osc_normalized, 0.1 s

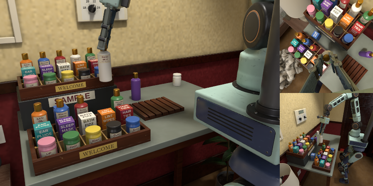R 439 264 1094, 18 23 -96, 81 -59 1, 21. Base. Camera -311 536 1192, 83 -45 -33, -48 -88 -2

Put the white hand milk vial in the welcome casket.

[-0.053, 0.059, -0.108, -0.003, 0.000, 0.073, 0.76, 0.000, 0.000, 0.000]
